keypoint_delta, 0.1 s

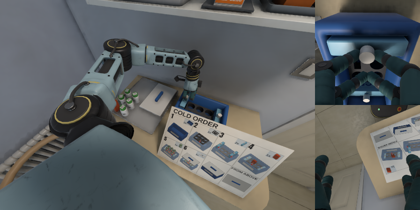R 395 237 -53, 0 100 0, -70 0 72, 112, tips 19 -66 131, 19 66 131, -19 66 131, -19 -66 131. L 186 461 402, 14 99 -8, 48 1 88, 15, tips 19 15 131, 19 -16 131, -19 -5 127, -19 5 127. Base. Head 46 53. Camera 625, 0 80 60, 100 0 0

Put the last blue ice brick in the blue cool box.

R500500499500500501500500501 L499528499493499489507499514t500482493i500527487m500514492r500487492 B500500500 E500500
